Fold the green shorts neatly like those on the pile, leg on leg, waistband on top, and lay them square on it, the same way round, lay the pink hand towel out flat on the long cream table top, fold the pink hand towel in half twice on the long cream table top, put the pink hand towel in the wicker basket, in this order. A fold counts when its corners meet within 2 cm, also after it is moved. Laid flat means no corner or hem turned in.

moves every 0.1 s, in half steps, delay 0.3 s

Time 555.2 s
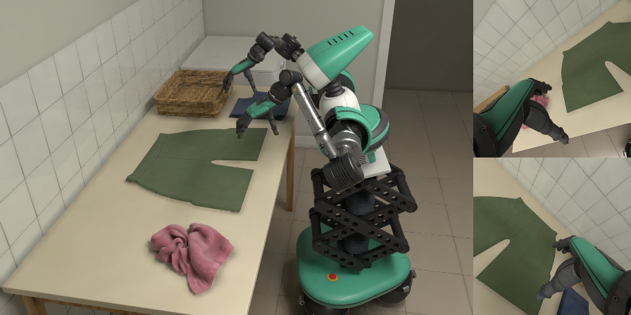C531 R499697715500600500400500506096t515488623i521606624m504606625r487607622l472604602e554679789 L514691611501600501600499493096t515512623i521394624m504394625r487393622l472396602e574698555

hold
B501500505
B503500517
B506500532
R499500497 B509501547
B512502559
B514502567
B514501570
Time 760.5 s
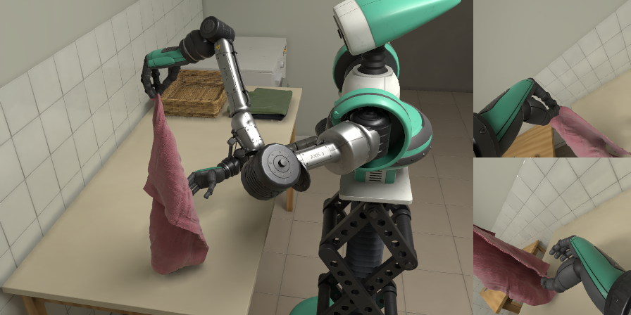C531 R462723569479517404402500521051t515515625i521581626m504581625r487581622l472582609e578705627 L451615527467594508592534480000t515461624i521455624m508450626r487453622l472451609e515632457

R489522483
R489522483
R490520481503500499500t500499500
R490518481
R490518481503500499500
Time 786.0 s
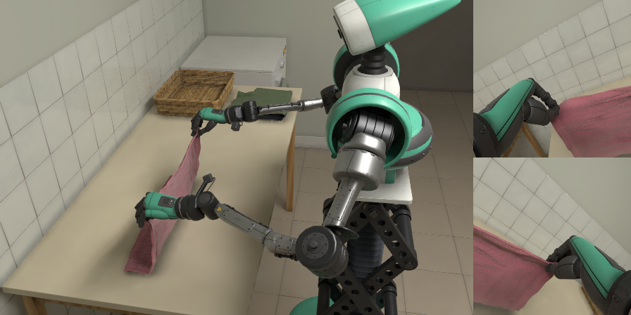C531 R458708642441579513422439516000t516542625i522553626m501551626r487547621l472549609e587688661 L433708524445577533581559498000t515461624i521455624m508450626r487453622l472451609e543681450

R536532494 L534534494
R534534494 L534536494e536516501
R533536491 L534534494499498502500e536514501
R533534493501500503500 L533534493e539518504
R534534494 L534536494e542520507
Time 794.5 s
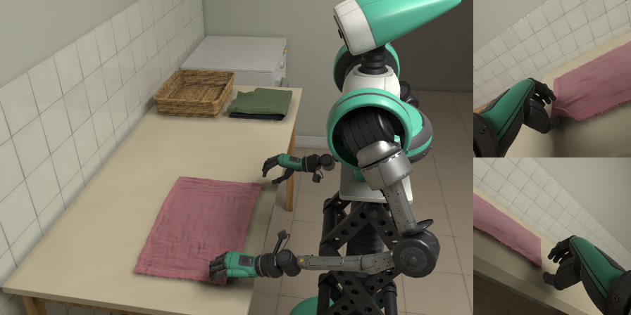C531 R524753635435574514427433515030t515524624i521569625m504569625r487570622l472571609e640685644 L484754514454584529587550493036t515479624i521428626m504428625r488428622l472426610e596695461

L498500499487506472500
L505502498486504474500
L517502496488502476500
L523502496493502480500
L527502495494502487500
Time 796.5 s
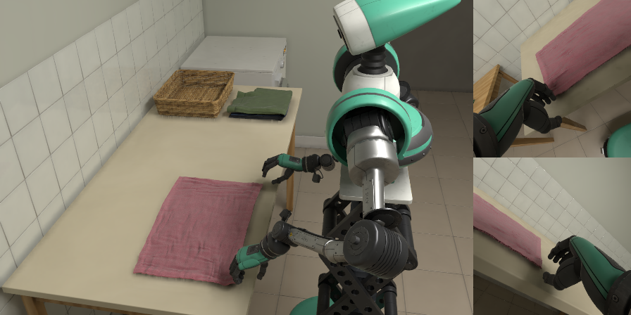C531 R524753635435574514427433515030t515524624i521569625m504569625r487570622l472571609e640685643 L504751509501599510598501479036t515479624i521428626m504428625r488428622l472426610e563662432

hold
Le492494499
Le480484497
Le471478498
Le475480497
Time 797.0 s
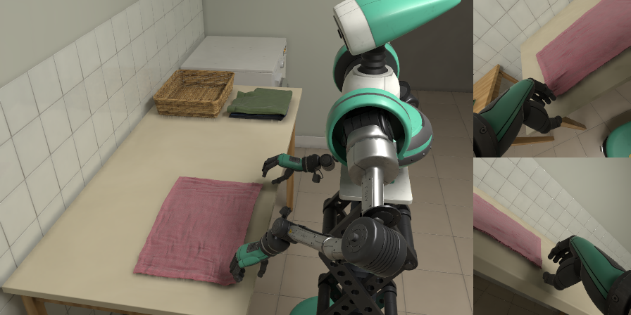C531 R524753635435574514427433515030t515524624i521569625m504569625r487570622l472571609e640685643 L504750509502599510598500479036t515479624i521428626m504428625r488428622l472426610e563661432

Le479482499
Le481484499
L499498497
Le485488501
hold
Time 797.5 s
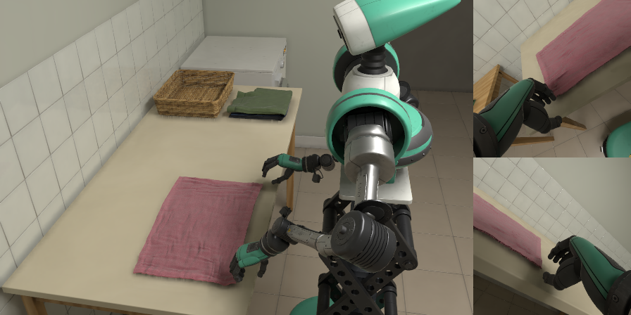C531 R524753635435574514427433515030t515524624i521569625m504569625r487570622l472571609e640685643 L504750509502599510598500479036t515479624i521428626m504428625r488428622l472426610e557657432

Le485488501
hold
Le487490501
R499498502t500496500i500504500m500505500r500505500l500505500 L502498501500498500500t500504500i500496500m500496500r500496500l500496500
R495488502499496497500t500490500i500510500m500510500r500510500l500510500 L496488500502496501500t500509500i500491500m500491500r500491500l500490500
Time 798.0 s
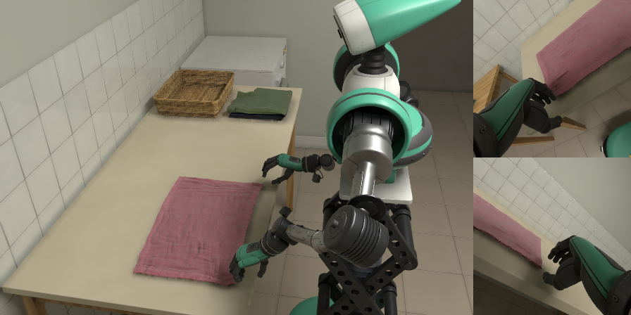C531 R524753635435574514427433515030t515524624i521569625m504569625r487570622l472571609e640685643 L504750509503599510598500479036t515479624i521428626m504428625r488428622l472426610e553654432

R489476502498492493500t500485500i500515500m500515500r500513500l500515500 L495480502501492498500t500512500i500488500m500488500r500488500l500488500
R482466504498490489500i500511500r500511500 L490470505500488500500i500492500
R474458505499486487500 L489464507500486500500
R466450506496484488500e494488521 L486458510500484500500
R460446504496482488500e466466573 L485456511500484500500
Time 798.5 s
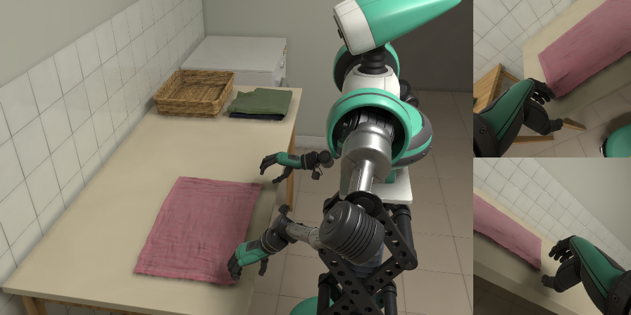C531 R523750635436576512425435514048t515516624i521578625m504578625r487579622l472582610e640684645 L503747509502599510598500482052t515486624i521420626m504420626r488419622l472416610e551652432

R452444501497480486500 L485454516500482500500
R445444503496480483500 L486452520500480500500
R442446502494480481500 L487452523500480500500
R440448501496480482500 L488452521500480500500
R447454504497480484500 L492458521502480501500e478516513
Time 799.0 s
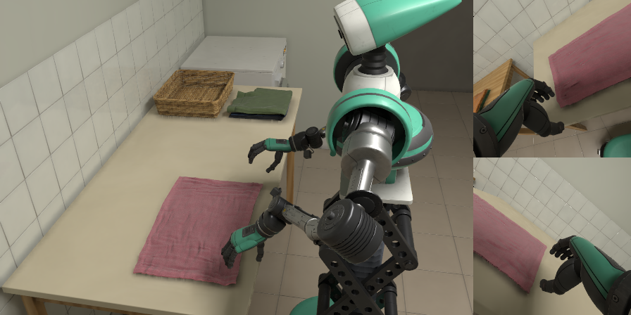C531 R514737636445583501417445503061t515509624i521584625m504585625r487585622l472588609e634676659 L500736512500599511600500497060t515491624i521416626m504415625r487415622l472413610e550651433

R456462505499482485500 L494466521502482501500
R461468502501482485500 L496472522500482500500
R463472503502482490500 L499476525500482500500
R465476502504482491500 L500478530500482500500
R465476502504482491500 L501480532500482500500
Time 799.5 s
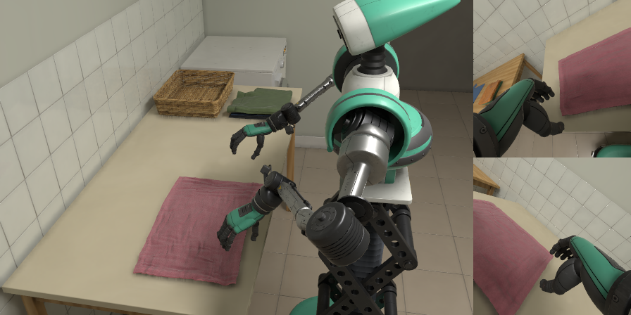C531 R500725636460591490410459488061t515509624i521584625m504585625r487585622l472588609e609654679 L497724518498599511599500515060t515491624i521416626m504415625r487415622l472413610e545655435

R462474499504482491500 L502480539500482500500
R460476498504480491500 L505482544500482500500
R458476497504480489500 L506480553500480500500
R454474498504478489500 L506478564500480500500e451556584
R455476496504478489500 L507478567500480500500e443536588
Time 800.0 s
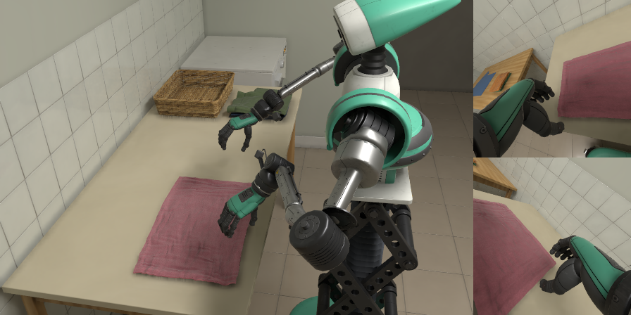C531 R490719636471595487409468472061t515509624i521584625m504585625r487585622l472588609e599651681 L497718526497599511595500532060t515491624i521416626m504415625r487415622l472413610e537666444

R463480497503482493500 L507482560500484500500e428490571
R471486498502486494500 L505486549501488498500e414438557
R473486498502488494500 L505486543501490498500e418418554
R467484496505486493500 L506484552503488499500e424416572
R461482496505484491500 L510482566501484498500e431418594
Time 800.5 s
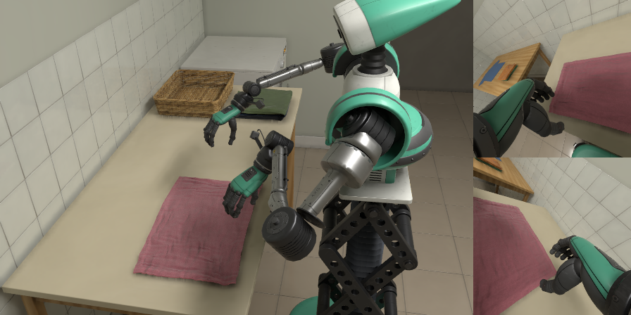C531 R479713636483598486414479454061t515509624i521584625m504585625r487585622l472588609e586655679 L499713542495599510588500548060t515491624i521416626m504415625r487415622l472413610e523676464

R456482498504482489500 L509480574500482500500e445428606
R453480499504482491500 L509478578500482500500e464440608
R454482498504484491500 L512482577501484498500e479454601
R455482496505484491500 L512480575501484498500e489462596
R455482494505484491500 L512480575501484498500e498468591
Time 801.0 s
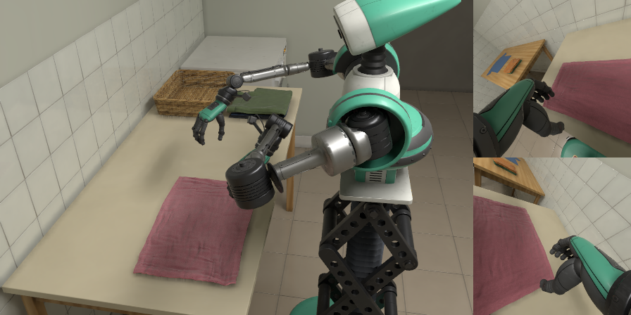C531 R470709635493599488420487441061t515509624i521584625m504585625r487585622l472588609e573658675 L501709557493599509580500559060t515491624i521416626m504415625r487415622l472413610e504655486

R457484495504484491500 L512482575503484499500e505464589
R461484496503486493500 L511484568503486499500e510458581
R467490498504488495500 L510488557500490500500e513466567
R475490499503490497500 L507490543500492500500e512482547
R484492498503494497500 L506492530
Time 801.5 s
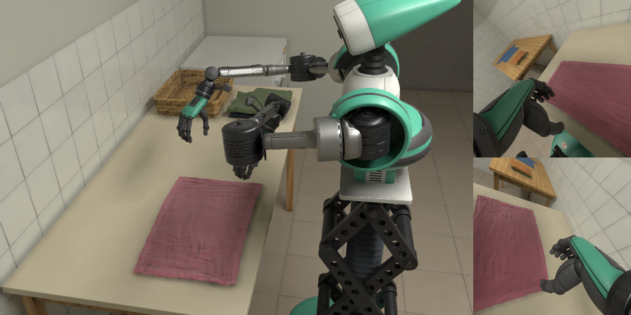C531 R458704634504599491430496429061t515509624i521584625m504585625r487585622l472588609e554658665 L504704578492599508570500572060t515491624i521416626m504415625r487415622l472413610e501644513

R491496496 L504496517503498499500
R496498499500498500500
L500500500500500500500
hold
hold
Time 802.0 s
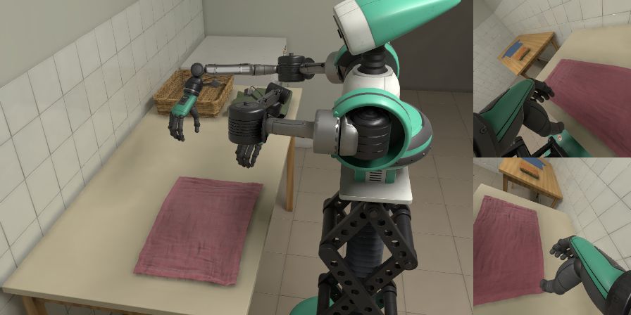C531 R452702634508599493435500424061t515509624i521584625m504585625r487585622l472588609e545655657 L506702588492599507565500576060t515491624i521416626m504415625r487415622l472413610e504639525

B500497506
B500492519
B501485534
B501479547
B502474558
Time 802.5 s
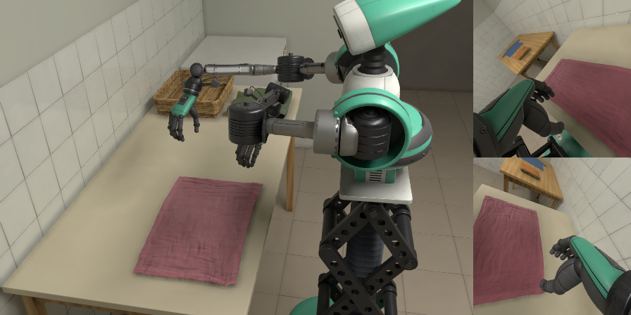C531 R452702633508599493436500423061t515509624i521584625m504585625r487585622l472588609e544655657 L506702588492599507564500577060t515491624i521416626m504415625r487415622l472413610e504639525

B502471566
B503469571
B503468572
B503470569
B502473562
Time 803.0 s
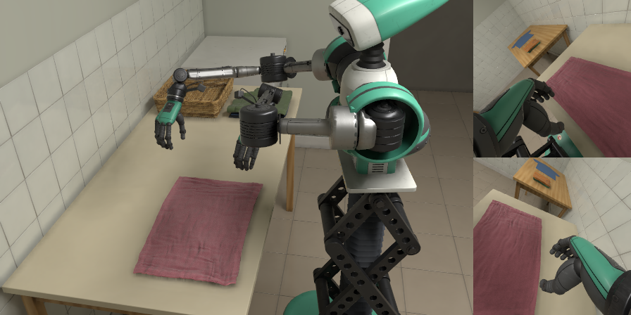C531 R441702619509599494452500412061t515509624i521584625m504585625r487585622l472588609e527655659 L502702584491599505549500587060t515491624i521416626m504415625r487415622l472413610e512639521

B502477553
R501498496 B501482540
B500489526
hold
hold
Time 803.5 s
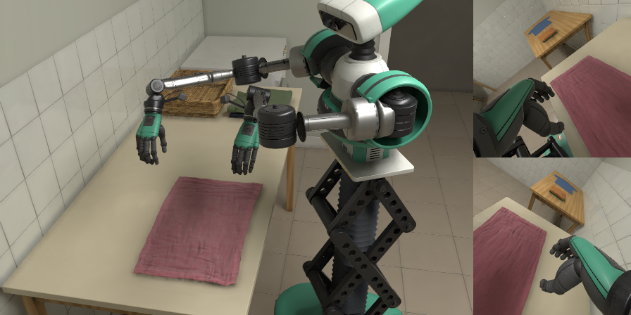C531 R430702596510599497474500403061t515509624i521584625m504585625r487585622l472588609e504655656 L498702578490599503526500596060t515491624i521416626m504415625r487415622l472413610e524639519

hold
hold
hold
hold
R500504500e501510498 L500504500e501512498
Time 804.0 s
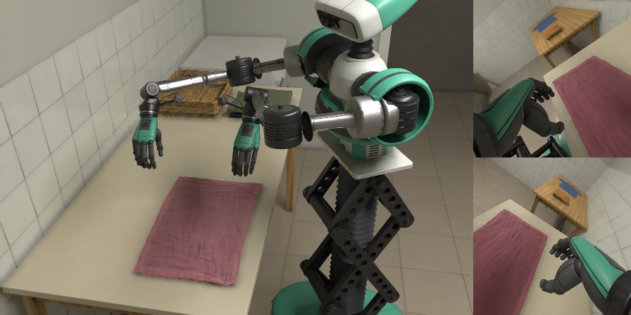C531 R429702591510599497479500402061t515509624i521584625m504585625r487585622l472588609e500655655 L498702576490599503522500598060t515491624i521416626m504415625r487415622l472413610e526639519

R501514498e502534494 L501514498e499530497
R501530498e501558492 L501530498e496542499
R501546498e501572492 L500544500e494548498
R500556500e502576490 L500554500e494548500
R499552502e501566492 L500550500e494542500
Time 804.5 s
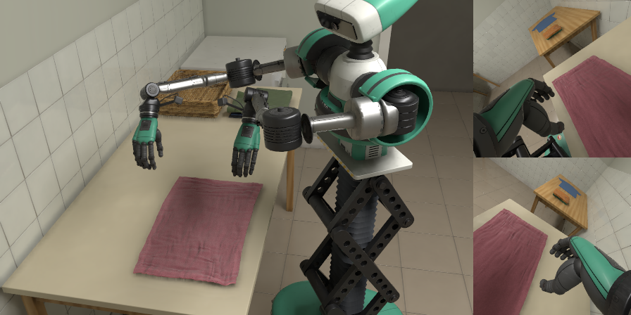C531 R429704592510599497479500402061t515509624i521584625m504585625r487585622l472588609e500658654 L498703576490599503522500598060t515491624i521416626m504415625r487415622l472413610e526642519

R500538500500500500500e498554495 L499538502e494534500
R501532498e497550497 L500532500e492534499
R501534498e496552499 L500534500e492536499
R500538500e498556499 L500538500501500498500e490536498
R500538500e498558499 L500540500e490536498
